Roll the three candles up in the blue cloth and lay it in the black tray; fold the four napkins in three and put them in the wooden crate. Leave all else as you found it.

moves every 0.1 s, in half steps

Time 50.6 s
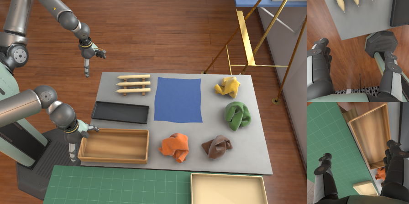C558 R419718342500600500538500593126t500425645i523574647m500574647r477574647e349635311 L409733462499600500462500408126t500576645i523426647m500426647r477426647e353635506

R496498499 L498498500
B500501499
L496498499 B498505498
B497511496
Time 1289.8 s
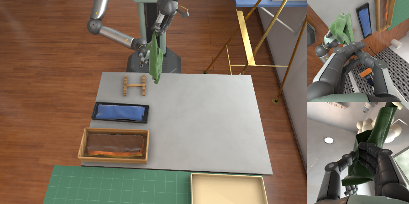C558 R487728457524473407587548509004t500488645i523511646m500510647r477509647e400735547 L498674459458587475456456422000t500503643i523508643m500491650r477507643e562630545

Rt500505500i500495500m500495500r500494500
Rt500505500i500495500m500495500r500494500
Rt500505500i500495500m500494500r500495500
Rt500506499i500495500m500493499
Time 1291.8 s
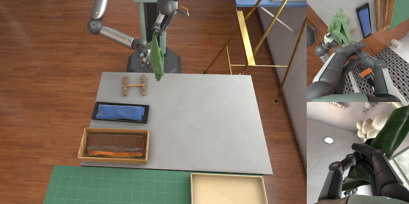C558 R487728457524473407587548509000t500496644i523495643m500511649r477493643e400735547 L498674459458587475456456422000t500503643i523508643m500491650r477507643e562630545

hold
hold
hold
hold
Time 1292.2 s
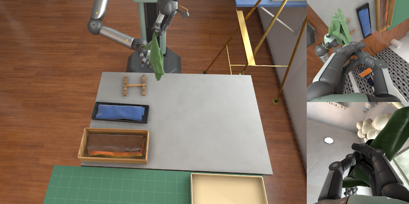C558 R487728457524473407587548509000t500496644i523495643m500511649r477493643e400735547 L498674459458587475456456422000t500503643i523508643m500491650r477507643e562630545

R498496502502498504500 L504498504
R494492504506496508500 L510500505502498502500
R490488507511496509500 L516500505502496502500
R491486509513494511500 L520502507502494502500
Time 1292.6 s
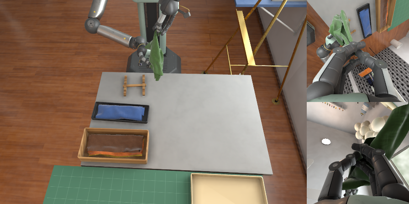C558 R486727458527479406585551513000t500496644i523495643m500511649r477493643e396732547 L500674459458587475457456421000t500503643i523508643m500491650r477507643e563630546

R489482511515492513500 L525502509502494502500
R487480511517492517500 L527502508502494502500
R487480511519492517500 L526502506502494502500
R487480511519490517500 L526504506502494502500
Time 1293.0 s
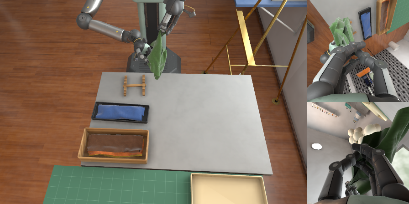C558 R484724459534494406578558524000t500497644i523495643m500511649r477492643e385723548 L506675460457587474462457418000t500503643i523508643m500491650r477507643e569631547

R489478509519490517500 L527506508502494502500
R489480509517492517500 L527504508502494502500
R491480511517492517500e466446504 L524506507504494502500
R491478511519490517500e474446502 L524506507504494502500
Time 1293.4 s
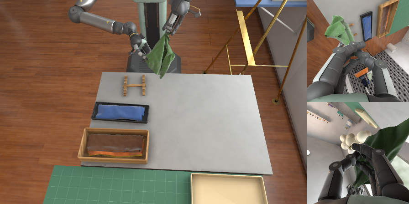C558 R481720461540510409568563537000t500497644i523495643m500511649r477492643e376712549 L511676461457587474466458416000t500503643i523508643m500491650r477507643e574632548

R491476509519490517500 L524508507502492502500
R491478509519490519500 L525508509502492502500
R491478511519492519500 L525508509502494502500
R491478511519492519500 L522508507502494502500
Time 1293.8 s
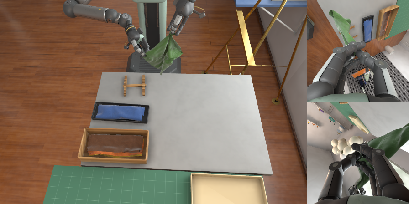C558 R479715463543527414558565549000t500497644i523495643m500511649r477492643e373702549 L516678462458587473471459413000t500503643i523508643m500491650r477507643e579634549

R493478508521492519500 L522510507502494502500
R492478506521492519500 L522510507502494502500
R495476508519492517500 L522512507504494504500
R495476508519492517500 L520510507504494504500
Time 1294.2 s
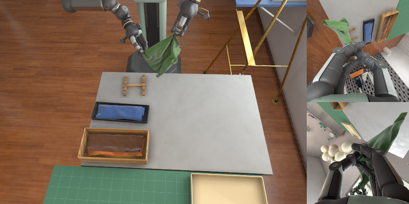C558 R478711464544544422546564562000t500497644i523495643m500511649r477492643e376691545 L521680463457586473476461411000t500503643i523508643m500491650r477507643e584636550

R495474508519492519500 L518510507502494502500
R495474508519492519500 L518512507502494502500
R496472508519492517500t500513493 L518512507502494502500
R496472508519492517500 L518512507502492502500
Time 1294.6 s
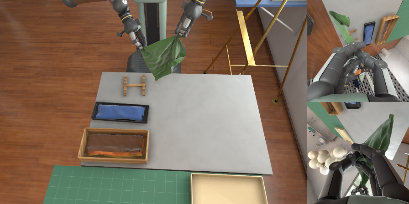C558 R477705466542560432534559573000t500497644i523495643m500512649r477492643e381680542 L526683463457586473481462409000t500503643i523508643m500491650r477507643e588638551

R499472510517492517500 L517512509502492502500
R498472508517492517500e536440492 L516514507502494502500
R500472508519492517500e536428498 L514514507502494502500
R500470508519492517500e542428499 L514514507504494502500
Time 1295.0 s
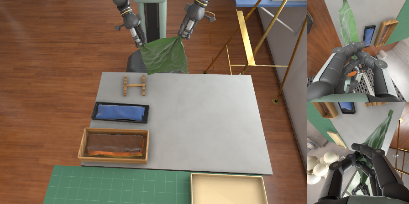C558 R477700467537574443522552582000t500497644i523495643m500512649r477492643e388667540 L529687464457586472487463408000t500503643i523508643m500491650r477507643e592641552

R500470508517492517500e546430501 L514514507504494502500
R500470508517492517500e550432505 L514516507502494502500
R500472508517492515500e553436507 L510514507502494502500
R502474508515494513500e553444507 L508512507502494502500
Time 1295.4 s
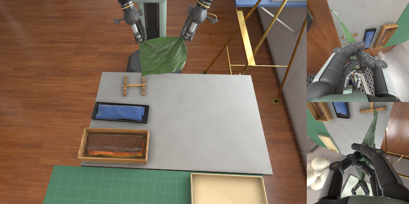C558 R477695469532583455512544589000t500497644i523495643m500512649r477492643e398652542 L532690465457586472491465407000t500503643i523508643m500491650r477507643e595643553

R500480506511496511500e544456505 L506508506
R500486504506496508500e534470504 L504506504500498502500
R498492504504498504500 L500504502500498500500
L498500502
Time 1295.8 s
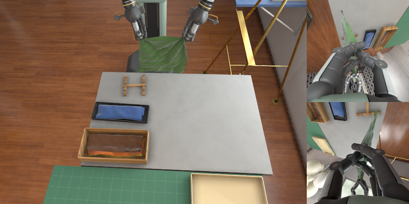C558 R478691469527589462506537593000t500497644i523495643m500512650r477492643e405645543 L534692466457586472494466406000t500503643i523508643m500491650r477507643e597645554

hold
hold
hold
hold
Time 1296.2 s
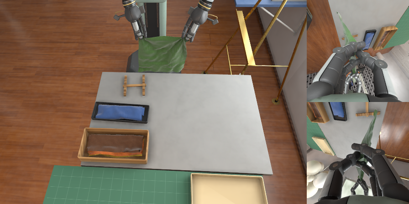C558 R478691470527589463506537593000t500497644i523495643m500512650r477492643e405645543 L534692466457586471494466406000t500503643i523508643m500491650r477507643e597645554

hold
R498498502 L496498504
hold
hold
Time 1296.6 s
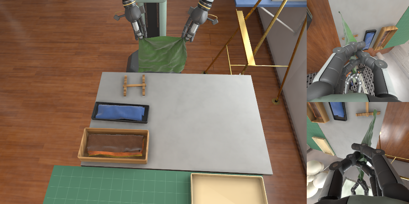C558 R478691469527589463506537593000t500497644i523495643m500512650r477492643e405645543 L534692466457586471494466406000t500503643i523508643m500491650r477507643e597645554

hold
hold
hold
hold
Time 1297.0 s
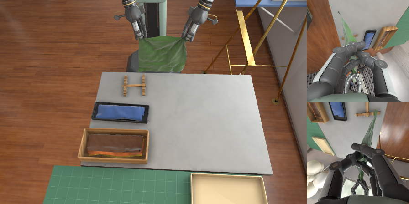C558 R478691469527589463506537593000t500497644i523495643m500512650r477492643e405645543 L534692466457586471494466406000t500503643i523508643m500491650r477507643e597645554

hold
hold
L498498502
hold
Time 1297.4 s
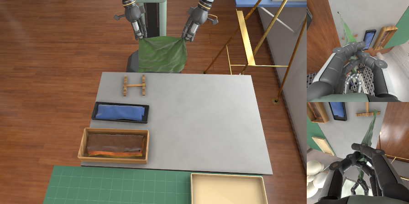C558 R478691469527589463506537593000t500497644i523495643m500512650r477492643e405645543 L534692466457586471494466406000t500503643i523508643m500491650r477507643e597645554

hold
hold
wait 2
B501503500
B506513500
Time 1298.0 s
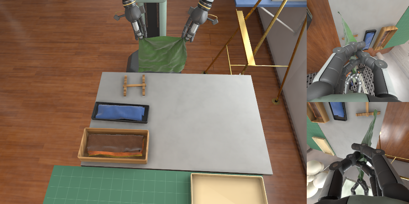C558 R478691469527589463506537593000t500497644i523495643m500512650r477492643e405645543 L534692466457586471494466406000t500503643i523508643m500491650r477507643e598645553

B513527500
B519540499
B523548499
B523549500
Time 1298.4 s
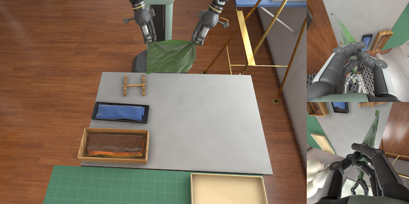C558 R492691461527589463506537593000t500497644i523495643m500512650r477492643e420645535 L548692457458586472494466406000t500503643i523508643m500491650r477507643e612645545

B520543500
B515532500
B508517500
hold
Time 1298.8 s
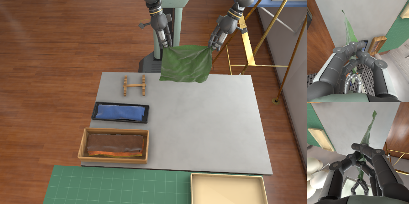C558 R508691453526589463506537593000t500497644i523495643m500512650r477492643e434645527 L564692449457586472494466406000t500503643i523508643m500491650r477507643e626644537

hold
hold
hold
hold
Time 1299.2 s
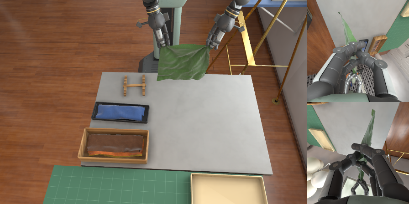C558 R505691454527589462506537592000t500497644i523495643m500512650r477492643e434645528 L561691451458586471493466406000t500503643i523508643m500491650r477507643e626645538

hold
hold
hold
hold
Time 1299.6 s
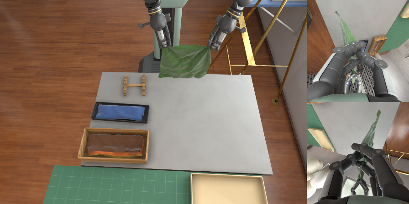C558 R506691454527589463506537593000t500497644i523495643m500512650r477492643e434645527 L562692450457586472494466406000t500503643i523508643m500491650r477507643e626645538

hold
hold
hold
hold
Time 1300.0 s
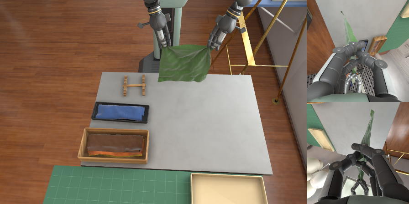C558 R506691454527589463506537593000t500497644i523495643m500512650r477492643e434645527 L562692450457586472494466406000t500503643i523508643m500491650r477507643e626645538

hold
hold
hold
hold
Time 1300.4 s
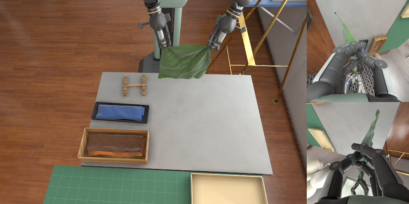C558 R506691454527589463506537593000t500497644i523495643m500512650r477492643e434645527 L562692450457586472494466406000t500503643i523508643m500491650r477507643e626645538

hold
hold
hold
hold
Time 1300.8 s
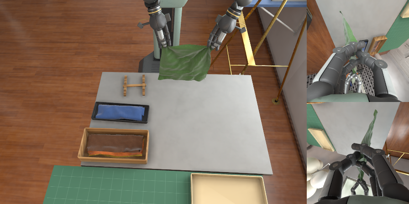C558 R506691454527589463506537593000t500497644i523495643m500512650r477492643e434645527 L562692450457586472494466406000t500503643i523508643m500491650r477507643e626645538

hold
hold
hold
hold
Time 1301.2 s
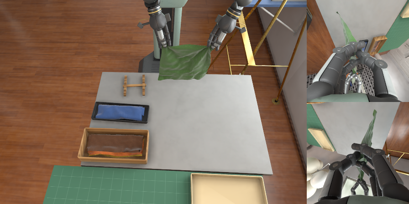C558 R506691454527589463506537593000t500497644i523495643m500512650r477492643e434645527 L562692450457586472494466406000t500503643i523508643m500491650r477507643e626645538

hold
hold
hold
hold
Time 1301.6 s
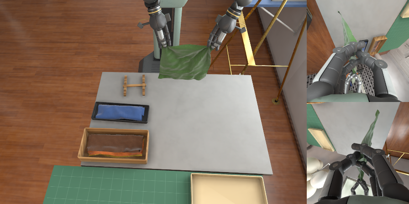C558 R506691454527589463506537593000t500497644i523495643m500512650r477492643e434645527 L562692450457586472494466406000t500503643i523508643m500491650r477507643e626645538

hold
hold
hold
hold
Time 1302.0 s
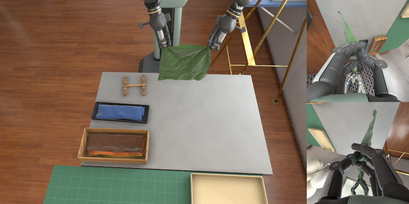C558 R506691454527589463506537593000t500497644i523495643m500512650r477492643e434645527 L562692450457586472494466406000t500503643i523508643m500491650r477507643e626645538

hold
hold
hold
hold
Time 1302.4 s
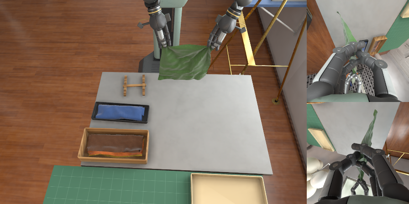C558 R506691454527589463506537593000t500497644i523495643m500512650r477492643e434645527 L562692450457586472494466406000t500503643i523508643m500491650r477507643e626645538

hold
hold
hold
hold
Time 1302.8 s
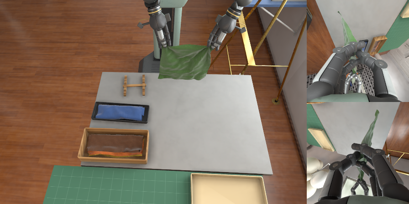C558 R506691454527589463506537593000t500497644i523495643m500512650r477492643e434645527 L562692450457586472494466406000t500503643i523508643m500491650r477507643e626645538

hold
R497500510 L497498510
R495500520502500502500e494492506 L495498520502500498500
R492502531e491482515 L492498533
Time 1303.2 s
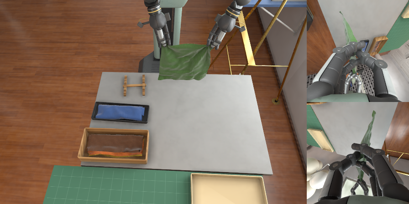C558 R506692456526589463506536593000t500497644i523495643m500512650r477492643e433644528 L562692452458586472494467406000t500503643i523508643m500491650r477507643e627644538

R490502539504502502500e487480519 L491498541502500498500
R489502545506502502500e485478521 L489500547504498498500
R489502549506502504500e485476521 L489498549504498496500
R489506549506500504500e485478523 L489500549504500496500
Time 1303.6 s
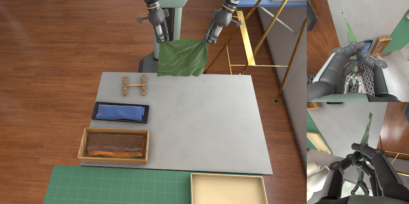C558 R504693466524591466506533594000t500497644i523495643m500512650r477492643e429639533 L560692462460588473494469405000t500503643i523508643m500491650r477507643e630644542

R487506549506500502500e484478525 L487500551504500496500
R487504549506502502500e486478525 L489500551504498496500
R489504551506502504500e490476525 L489498551e507490518
R489508549506500504500e490478525 L489504549504500498500e505486520
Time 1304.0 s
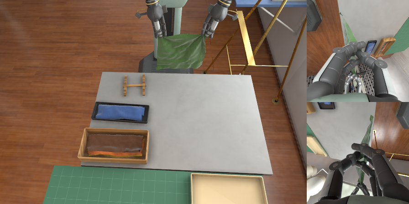C558 R502694476522593470506529595000t500498644i523495643m500512650r477492643e426634539 L558693473463589475494471405000t500503643i523508643m500491650r477507643e633644546

R489512547506500504500e489482523 L489508547506500498500e505492514
R491520543506500502500e489486521 L489516543506500498500e506502506
R490524539508500499500e485498511 L490524539508500498500e508508501
R490528537508500499500e482510501 L492528537508500499500e508510499
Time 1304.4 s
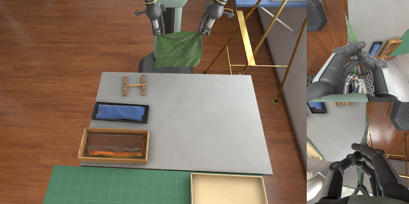C558 R500699485521595475506524597000t500498644i523495643m500512650r477492643e422631544 L557697482465591479494475403000t500503643i523508643m500491650r477507643e635644548

R492532535508500499500e482514497 L492530537508500499500
R494534532508500499500 L492534535508500499500
R494536530506500500500 L492536529508500499500
R495540520 L495540518
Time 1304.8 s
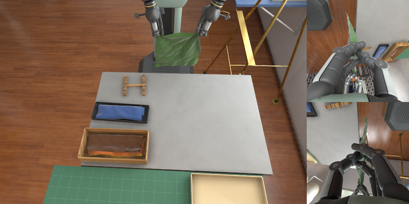C558 R499707491521595479507520598000t500498644i523495643m500512650r477492643e419634543 L555705488465592484494481402000t500503643i523508643m500490650r477507643e637647548

R497544510 L497542510500502500500
R498548504 L498546504
R498546500498500500500 L498546500498500500500
R498544492 L499544492496500500500
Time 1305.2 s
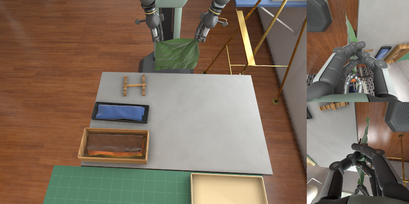C558 R499717491521595479507520598000t500498644i523495643m500512650r477492643e417639540 L555715488465592483493480402000t500503643i523508643m500490650r477507643e639651547

R497540486496500500500 L499542486496500500500
R497536478 L498538476496500500500
R496530474496500500500 L498532472496500500500
R497518484496500500500 L497518482496500500500
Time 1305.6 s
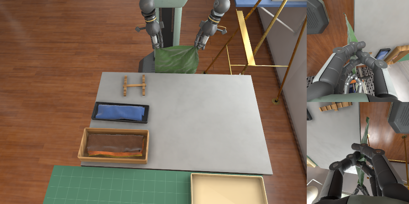C558 R498725486521595476507523597000t500498644i523495643m500512650r477492643e418643536 L555723483464591481493477403000t500503643i523508643m500491650r477507643e639655544

hold
hold
hold
R500498500
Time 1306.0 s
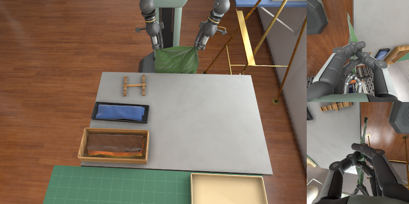C558 R498725486521595476506524597000t500498644i523495643m500512650r477492643e418643536 L555723483464591480493476403000t500503643i523508643m500491650r477507643e639655544

hold
L498500500
L500498500
R498498504
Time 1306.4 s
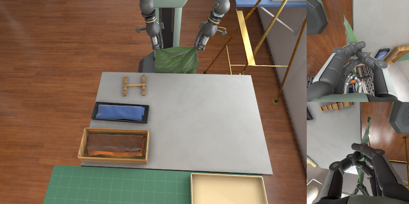C558 R498725486521595476506523597000t500498644i523495643m500512650r477492643e418644536 L555723482464591480493476403000t500503643i523508643m500491650r477507643e639655544

hold
L498498502
hold
hold
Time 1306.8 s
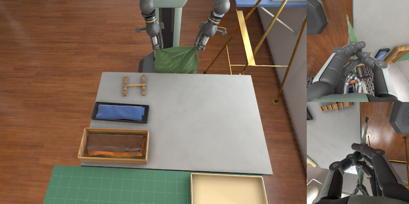C558 R498725486521595476506523597000t500498644i523495643m500512650r477492643e418644536 L555723482464591480493476403000t500503643i523508643m500491650r477507643e639655544

R499512488498500498500 L497514488498498500500
R498526472496500498500 L496528474496498498500
R496532464494500500500 L496532466496500498500
R496532466494500500500 L498532464494500500500
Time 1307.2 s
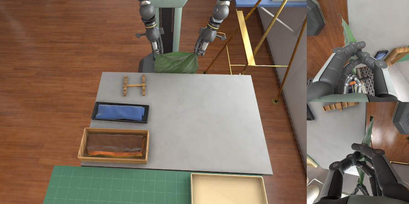C558 R498731480521594473506526596000t500498644i523495643m500512650r477492643e418647533 L554729476465591478494474404000t500503643i523508643m500491650r477507643e637657541

R496526466494500500500 L498528464494500500500
R498524466 L498524464494500500500
R496520462496500500500 L498522462
R495520460494500500500 L497522460496500500500
